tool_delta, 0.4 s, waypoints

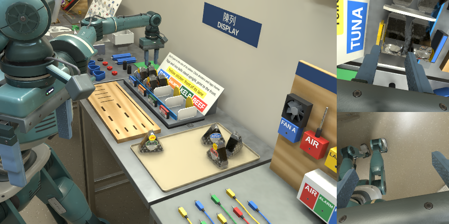R -167 312 398, 0 100 0, -27 0 -96, 110. L -45 600 1506, 0 100 0, -87 0 -49, 38. Base. Camera 725, 3 50 86, 100 -7 0

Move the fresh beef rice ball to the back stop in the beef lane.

R500500500 L501499527500500500500 B500500500
